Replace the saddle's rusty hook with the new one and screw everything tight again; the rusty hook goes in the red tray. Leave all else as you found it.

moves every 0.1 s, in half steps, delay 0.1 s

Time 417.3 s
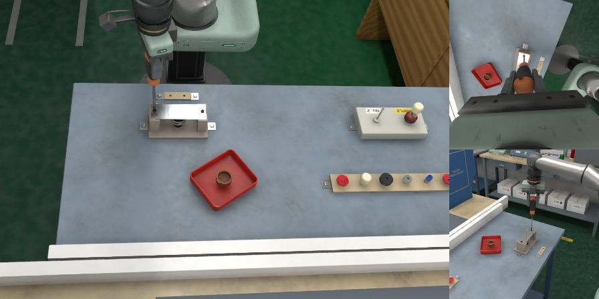C558 R482711431499600500453500588033e490666520

R500510500500486500500
R500506500500544500500
R500504500500590500500
R500504500500608500500
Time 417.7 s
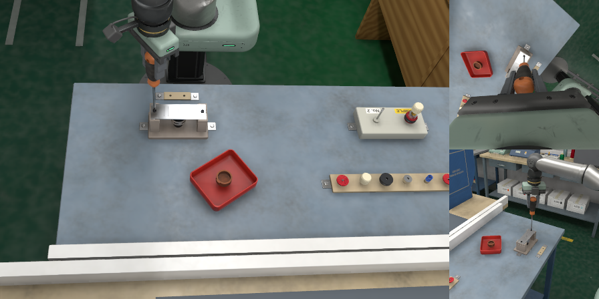C558 R482712431499600500435500576033e490665521

R500504500500612500500
R500504500500614500500
R501504499500614500500
R501504499500612500500
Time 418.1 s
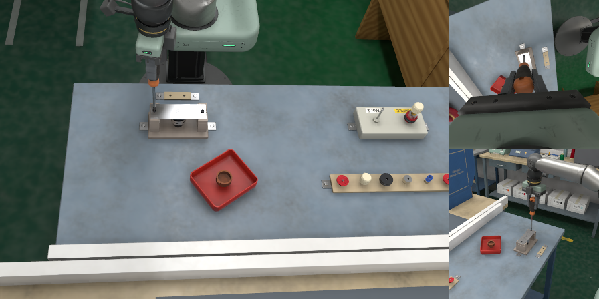C558 R482712431499600500522500598033e493665520

R500504497501612499500
R499504499501614499500
R500504500500614500500
R500504500500612500500
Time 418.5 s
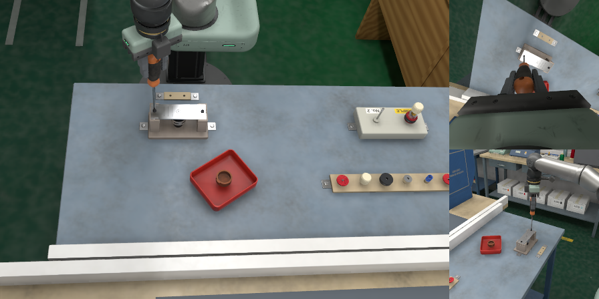C558 R482712431500600501588499548033e495666519

R500504500500612500500
R501504499500612500500
R501504499500614500500
R499504499500614500500
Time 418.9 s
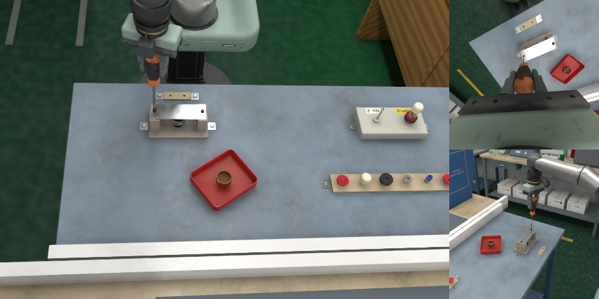C558 R482712431500600500594500465033e497666519

R500504500500614500500
R500504500500612500500
R500504500500612500500
R500504500500612500500
